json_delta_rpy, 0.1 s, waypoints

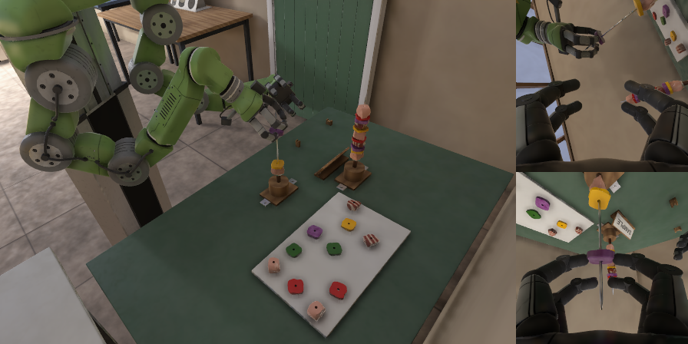R 486 2 231, 67 23 -71, -32 95 1, 30, tips 18 -24 131, 18 22 131, -18 15 129, -18 -14 129. L 463 189 214, 41 -87 28, 62 4 -79, 60, tips 18 38 139, 18 -38 138, -18 -38 138, -18 38 139. Base. Camera 649 -670 670, -26 72 -65, 96 28 -7

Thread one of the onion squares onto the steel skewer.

{"right": {"position": {"x": 0.1, "y": 0.5, "z": -75.0}, "rotation": {"roll": 0.0, "pitch": -0.1, "yaw": 0.3}, "grip": 0.11, "thumb": {"thumb_x": 0.0, "thumb_y": 3.9, "thumb_z": -1.4}, "index": {"index_x": 0.0, "index_y": -5.2, "index_z": -2.1}, "middle": {"middle_x": 0.0, "middle_y": 0.3, "middle_z": 0.1}, "ring": {"ring_x": 0.0, "ring_y": -0.3, "ring_z": 0.1}}, "left": {"position": {"x": 0.2, "y": -0.1, "z": 0.0}, "rotation": {"roll": -0.2, "pitch": 0.3, "yaw": -0.4}, "grip": 0.47, "thumb": {"thumb_x": 0.0, "thumb_y": 0.1, "thumb_z": 0.0}, "index": {"index_x": 0.0, "index_y": 0.0, "index_z": 0.1}, "middle": {"middle_x": 0.0, "middle_y": 0.0, "middle_z": 0.1}, "ring": {"ring_x": 0.0, "ring_y": -0.1, "ring_z": 0.1}}, "base": {"forward": 0.2, "left": -0.6, "turn_left": 0.0}}
